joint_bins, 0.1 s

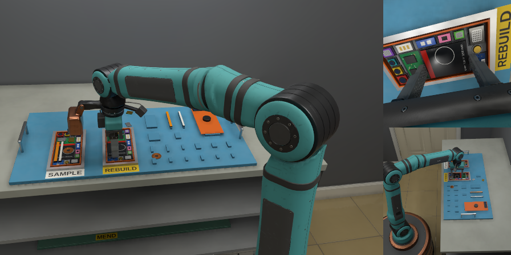R joints -40 2 106 0 72 -54, 524 387 30, 0 0 -100, -100 -6 0, 74. Camera -384 334 710, 82 -17 -55, -15 -99 8

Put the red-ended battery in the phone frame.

128 128 127 128 129 128 172
